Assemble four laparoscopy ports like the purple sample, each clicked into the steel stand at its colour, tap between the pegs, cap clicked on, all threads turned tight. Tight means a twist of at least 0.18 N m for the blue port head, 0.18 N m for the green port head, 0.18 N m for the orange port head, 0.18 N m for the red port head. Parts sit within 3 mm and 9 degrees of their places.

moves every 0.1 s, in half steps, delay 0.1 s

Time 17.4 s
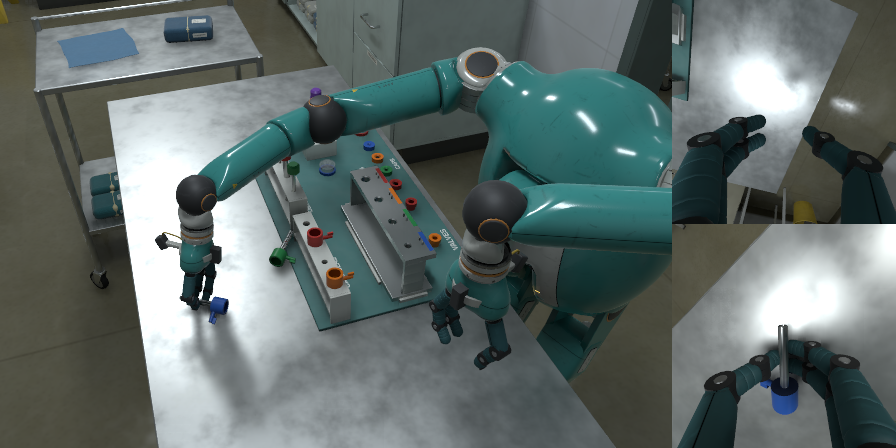C541 R434730464489598484522518596003t500489644i512510646m488509646e495665523 L546673390500600500557500418040t500529646i512472647m488472647e620608380

R500476500
R502454501
R509454498498502499500
R521470497497506497500
R538476496492510490500
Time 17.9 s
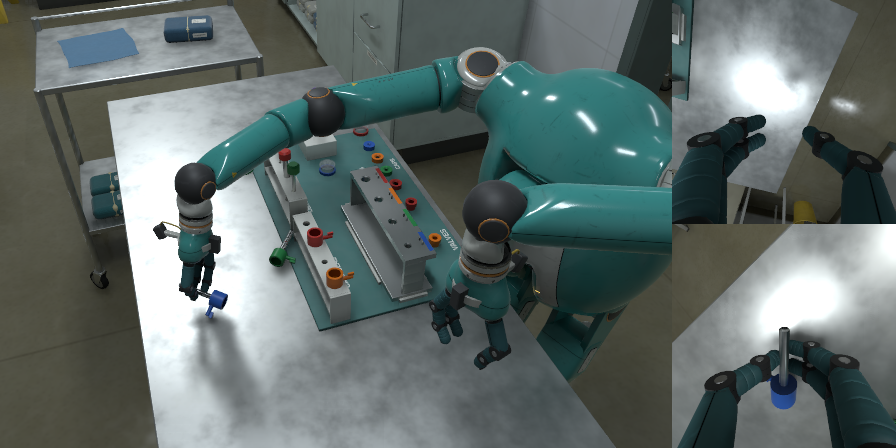C541 R435722463489598484523519595002t500490644i512509645m488509646e494661527 L547673390500600500557500418040t500529646i512472647m488472647e620608380

R558470493490514485500
R580460488487520480500t500505498i500496499m500494498
R597454484484524475500 L501498502499502502500
R584462487488520476500t500496504i500502503m500501503 L500498508499512504500
R543482495t500497504i500501503 L498498508499512504500
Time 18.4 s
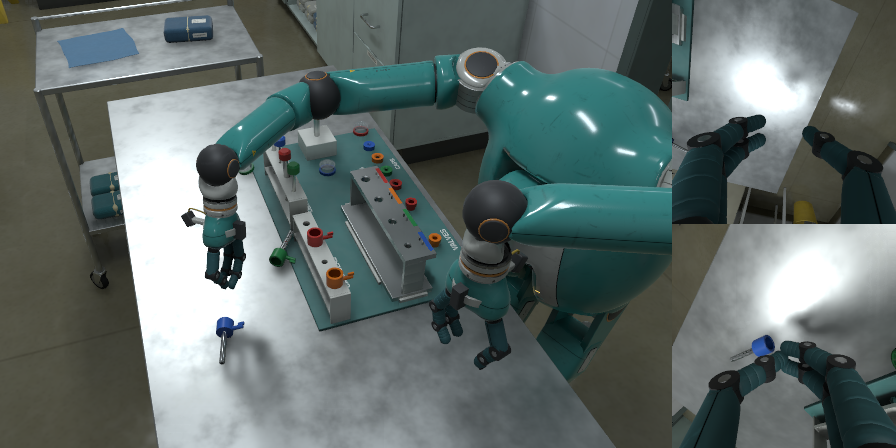C541 R455712460501596473542524587000t500496642i512504644m488503644e492659541 L547673390499600500556501417040t500529646i512472647m488472647e620608379

R511496499t500499503i500500502m500500502
Rt500499501i500500501m500499500
R498500499498500499500t500506497i500495498m500494497
Rt500511495i500491496m500490496
Rt500512494i500490495m500490495
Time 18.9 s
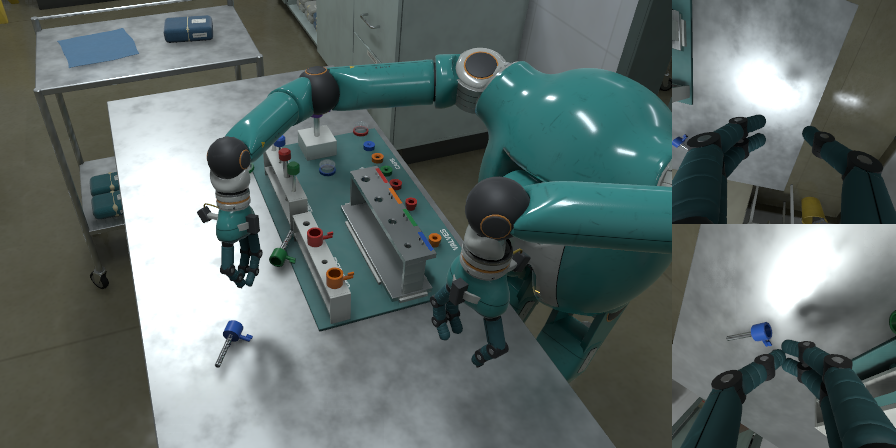C541 R458711460504596472545523586000t500495644i512504646m488503646e492659542 L546673391498600500552501415040t500529646i512472647m488472647e620608379

R499502496503498503500t500508496i500494497m500494497 L501500498500498500500
R499506481512494509500t500498499i500504500m500503499 L502502494501492496500
R499510465520490518500t500483501i500517501m500517501 L502502492501488496500
R499512456525486521500t500476502i500523501m500522501 L502502494501492496500
R499514456527486524500i500520501m500521501 L502500499
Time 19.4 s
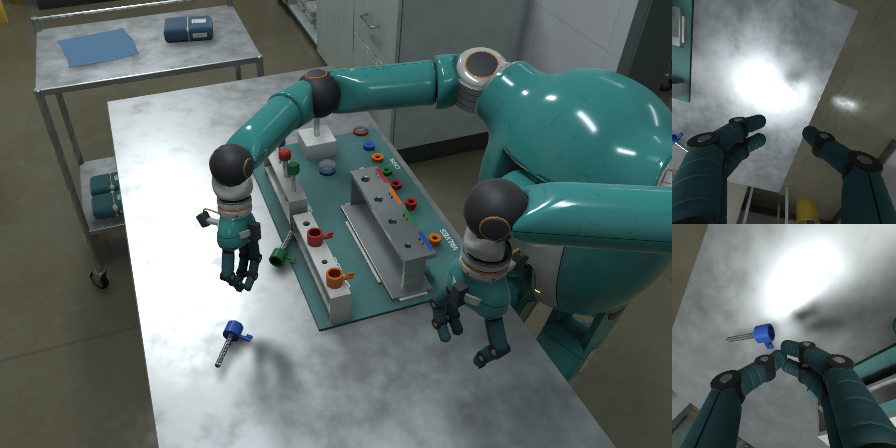C541 R457713455497598482539518590007t500487644i512511646m488510646e493657531 L547673390500600500557501418040t500529646i512472647m488472647e620608379

R499514458527486524500
R499514458525486523500
R498512460523486523500
R500512467520490518500
R500506484512494509500
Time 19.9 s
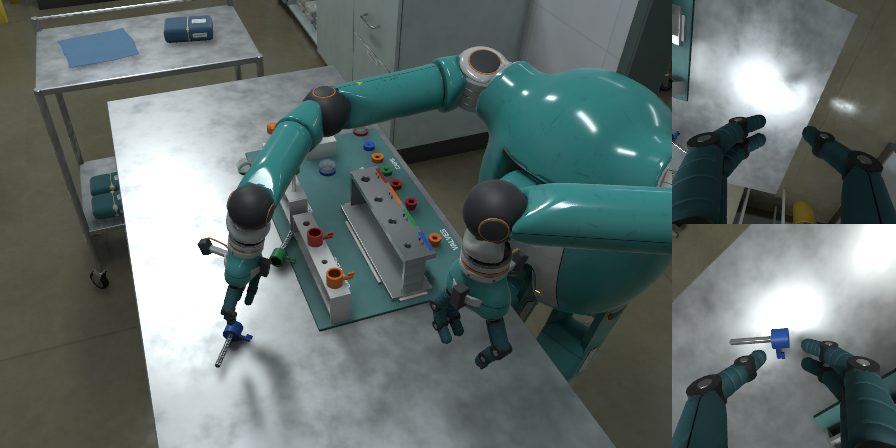C541 R457716445478597503524503597039t500472646i512527647m488527647e498656511 L547673390500600501557500418040t500529646i512472647m488472647e620608379

hold
R499500502499500502500
R500500500
hold
hold
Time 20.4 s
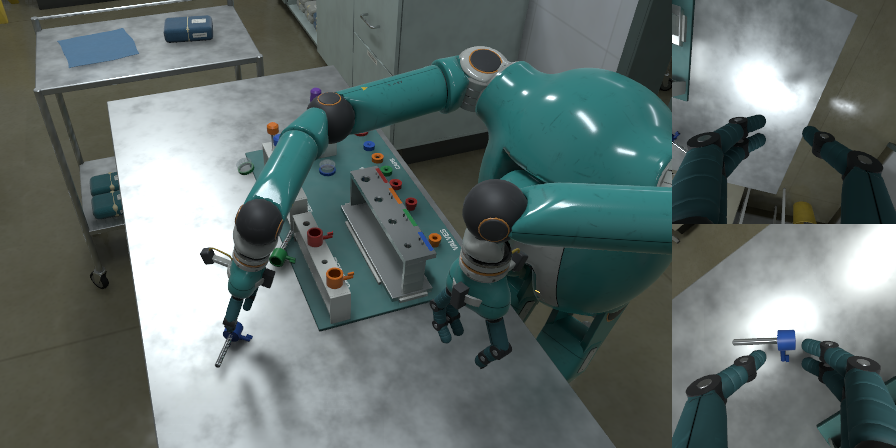C541 R456717444475597506523500597039t500472646i512527647m488527647e498656510 L547673390500600501557500418040t500529646i512472647m488472647e620608379

hold
hold
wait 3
R497522505
R493542511500502500500
R489548510500504500500
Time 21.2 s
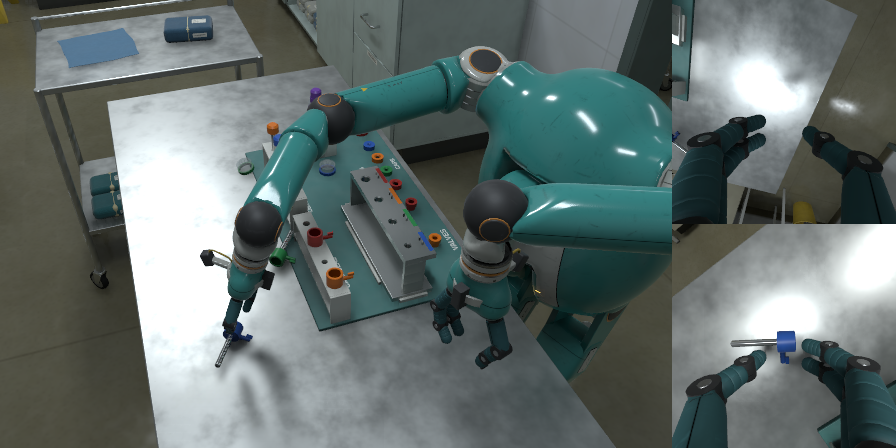C541 R456721445475597506523500597039t500472646i512527647m488527647e498658511 L547673390500600501557500418040t500529646i512472647m488472647e620608379

R490538506498504499500t500505500i500496500m500496500
R496522501t500508500i500492500m500492500
R498508499500498500500t500504499i500497500m500497500
R500502500502496501500t500506498i500496499m500496499
Rt500509497i500494498m500494498
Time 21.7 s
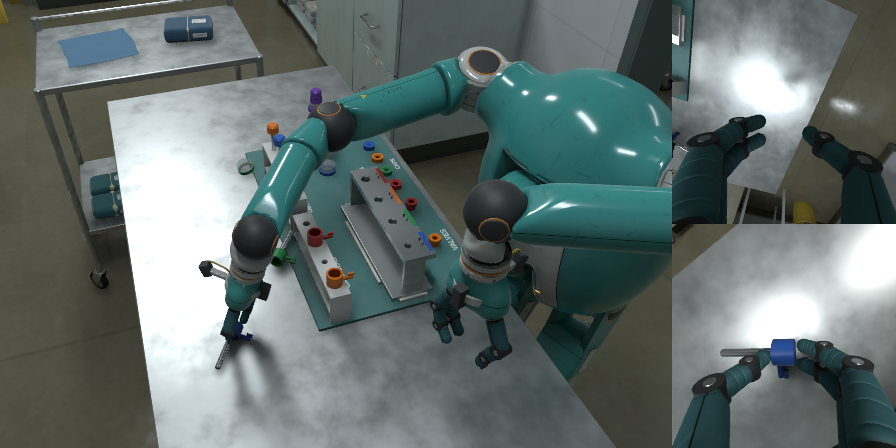C541 R454726445475597506523500597028t500478645i512522646m488522646e499661510 L547673390500600501557500418040t500529646i512472647m488472647e620608379

Rt500508498
hold
hold
R502498509500514500500
R503498519500528500500m500495499
R505498526500540500500
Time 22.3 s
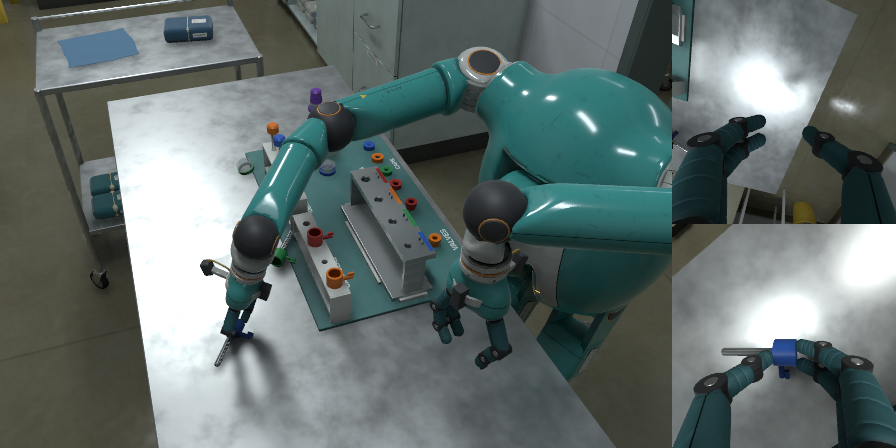C541 R455726447475597508533500594023t500480645i512520646m488520646e498661511 L547673390500600501557500418040t500529646i512472647m488472647e620608379

R506500531500550500500
R507500535501554498500
R507500535501552498500
R507500535500552500500
R508500533500552500500
